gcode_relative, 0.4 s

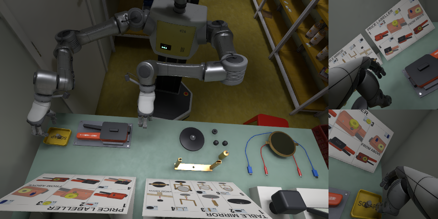R 760 -482 938, 9 -3 -100, 97 -22 9, 46, tips 13 19 134, 26 81 135, 7 81 135, -11 44 70. L 638 -71 975, 0 0 -100, -98 -19 0, 58, tips 12 -14 134, 26 -88 135, 7 -88 135, -11 -43 71. Base. Camera 1022 28 1731, -51 -1 -86, -16 98 8

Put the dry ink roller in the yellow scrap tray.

T1 G91 G1 X0.2 Y-0.4 Z47.5 A0.0 B0.0 C0.0 S45.5
T1 M100 (thumb) 0.5 1.1 0.0
T2 G91 G1 X0.0 Y0.0 Z0.0 A0.0 B0.0 C0.0 S58.6
